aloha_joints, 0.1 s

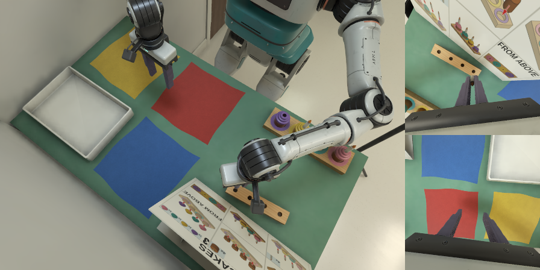R joints 98 27 -89 92 -83 95 -115, 477 -105 915, 0 0 -100, 0 -100 0, 64. L joints 82 37 -70 68 79 -102 78, 576 289 876, 0 0 -100, 76 -65 0, 11. Torso joints 283. Base. Camera 749 289 1590, -28 -23 -93, -64 77 0
[1.438, 0.646, -1.227, 1.179, 1.372, -1.773, 1.360, 0.08, 1.715, 0.478, -1.556, 1.605, -1.443, 1.651, -2.009, 0.50, 0.283, 0.000, 0.000, 0.000]

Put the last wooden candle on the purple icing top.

[1.453, 0.735, -1.222, 1.363, 1.429, -1.816, 1.470, 0.07, 1.712, 0.478, -1.558, 1.607, -1.446, 1.648, -2.008, 0.50, 0.285, 0.000, 0.000, 0.000]
